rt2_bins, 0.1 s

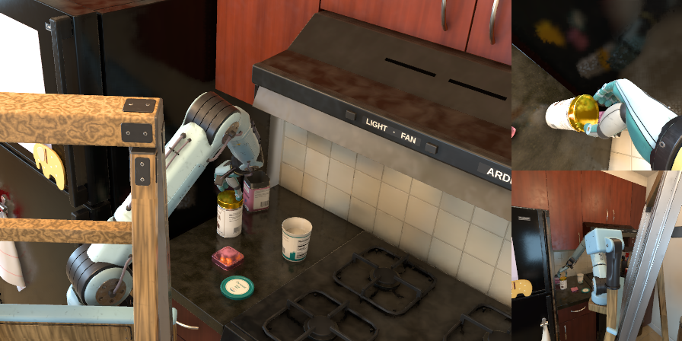R 771 -350 1058, 23 -20 -95, 73 68 3, 53, tips 15 13 125, 21 82 126, 4 81 126, -12 82 122, -27 84 109. Camera -928 -332 2127, 86 -5 -50, -2 -100 5

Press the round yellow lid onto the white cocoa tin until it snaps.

0 128 127 127 128 128 128 113 128 128 128 128 128 128 128 129 128 128 128 128 128 128 128
